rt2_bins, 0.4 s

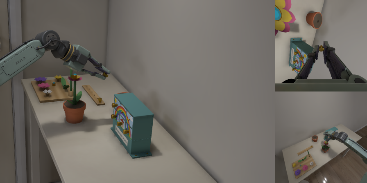R 828 -104 214, 81 20 -55, 44 42 80, 13. Base. Camera 683 -1509 746, 18 90 -39, 98 -17 8

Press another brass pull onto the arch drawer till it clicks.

0 123 64 116 182 72 107 255 128 128 128
